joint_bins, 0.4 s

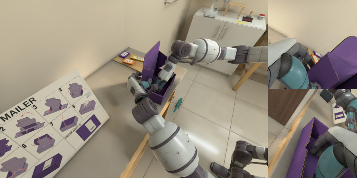R joints 81 28 -55 92 72 -68 -39, 758 16 824, 15 0 -99, 9 100 1, 67, tips 21 14 153, 30 101 154, 6 102 154. L joints 54 25 -12 94 75 -49 37, 831 120 932, 8 -95 -31, -100 -8 0, 41, tips 21 -26 154, 30 -88 155, 6 -88 154. Torso joints 416. Base. Camera 581 588 1416, 38 -56 -74, -82 -58 2

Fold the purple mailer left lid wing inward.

128 128 128 128 128 128 128 151 128 128 128 128 129 128 128 128 128 130 126 126 127 124 129 130 68 127 126 128 128 134 128 128 135 128 128 128 128 128
